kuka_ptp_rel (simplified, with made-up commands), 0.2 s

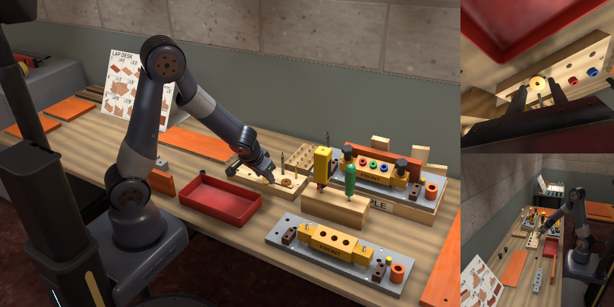R joints 35 30 111 47 21 -65, 447 -195 65, 47 0 -88, 18 98 9, 46. Torso joints 440. Base. Camera -489 -814 899, 65 53 -55, 58 -81 -9

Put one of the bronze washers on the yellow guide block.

PTP_REL {A1 -0.32, A2 1.36, A3 -0.56, A4 1.33, A5 -0.64, A6 -1.16}
GRIP(42.8)
